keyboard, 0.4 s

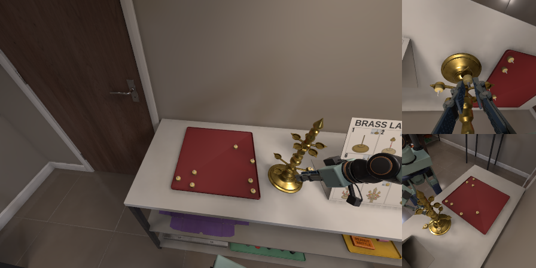R 404 589 364, -20 87 46, -92 0 -39, 21. Camera 727, 0 70 71, 100 0 0

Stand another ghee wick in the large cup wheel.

> f7 x1
